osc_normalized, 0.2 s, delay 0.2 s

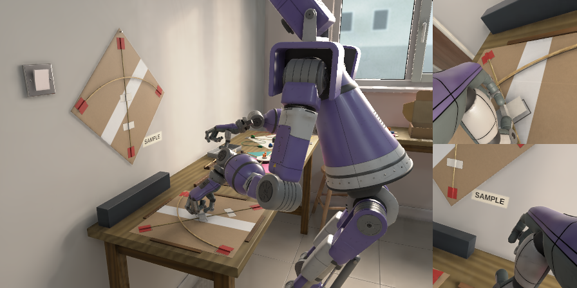R 519 -140 166, 32 47 -82, 91 8 40, 29, tips 15 16 107, 16 78 107, 6 44 74, -10 40 66. L 396 186 14, 0 0 -100, -69 -73 0, 10, tips 17 -28 107, 18 -64 108, 7 -44 66, -10 -42 59. Base. Camera -157 1078 561, 46 -85 -27, -88 -47 -2

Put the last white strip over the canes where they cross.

[0.000, 0.000, 0.000, 0.000, 0.000, 0.000, 0.39, 0.000, 0.000, 0.000, 0.000, 0.000, 0.000, 0.000, 0.000, 0.000, 0.000, 0.000, 0.000, 0.001, 0.002, -0.034, 0.000, 0.000, 0.000, 1.00, 0.000, 0.000, 0.000, 0.000, 0.000, 0.000, 0.000, 0.000, 0.000, 0.000, 0.000, 0.000, 0.000, 0.000, 0.000]
